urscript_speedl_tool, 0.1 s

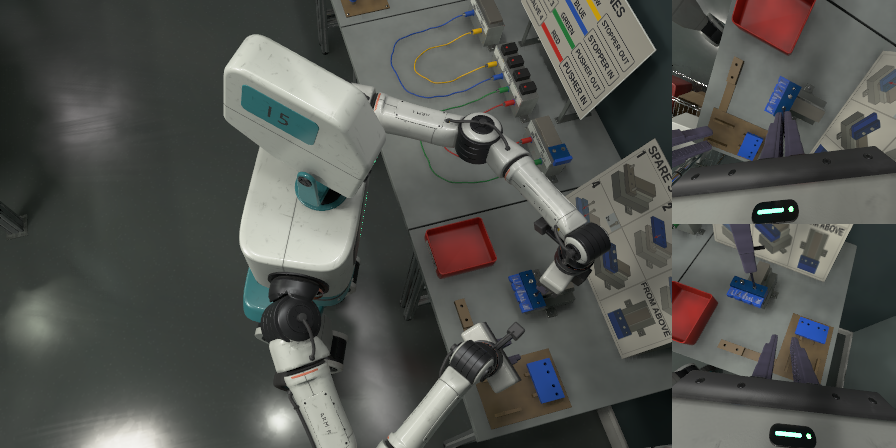R 340 1293 259, 49 84 24, 44 -1 -90, 24. L 432 1278 402, 0 100 1, 65 0 76, 4. Base. Camera 1432, -2 92 40, 100 3 0

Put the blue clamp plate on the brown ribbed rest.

speedl(in_tool([0.000, 0.000, 0.000, 0.00, 0.00, 0.00]), a=5) # right
rq_move(207) # right
speedl(in_tool([0.000, 0.001, 0.004, 0.00, 0.00, -1.20]), a=5) # left
rq_move(254) # left
set_base([0.000, 0.000, 0.00])
